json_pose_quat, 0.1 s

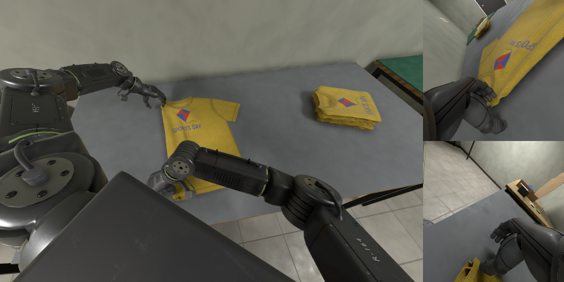R 178 251 27, 0 0 -100, -70 71 0, 47, tips 13 9 104, 18 69 105, 3 69 106, -11 69 102, -24 70 91. L 481 545 27, 5 5 -100, -70 72 0, 45, tips 12 -10 105, 18 -68 105, 4 -68 105, -11 -69 102, -23 -71 92. Base. Head 30 55. Camera 115 40 561, 49 28 -82, 50 -87 0
{"right": {"position": [0.178, 0.251, 0.027], "rotation": [0.001, 0.379, -0.926, 0.001], "gripper": 0.047, "thumb": [0.013, 0.009, 0.104], "index": [0.018, 0.069, 0.105], "middle": [0.003, 0.069, 0.106], "ring": [-0.011, 0.069, 0.102], "little": [-0.024, 0.070, 0.091]}, "left": {"position": [0.481, 0.545, 0.027], "rotation": [0.033, -0.375, 0.926, 0.013], "gripper": 0.045, "thumb": [0.012, -0.010, 0.105], "index": [0.018, -0.068, 0.105], "middle": [0.004, -0.068, 0.105], "ring": [-0.011, -0.069, 0.102], "little": [-0.023, -0.071, 0.092]}, "base": [0.000, 0.000, 0.000], "head": [0.523, 0.960]}

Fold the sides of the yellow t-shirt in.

{"right": {"position": [0.174, 0.256, 0.040], "rotation": [0.001, 0.379, -0.926, 0.000], "gripper": 0.046, "little": [-0.023, 0.070, 0.091]}, "left": {"position": [0.477, 0.549, 0.040], "rotation": [0.032, -0.375, 0.926, 0.013], "gripper": 0.046, "little": [-0.023, -0.070, 0.091]}}
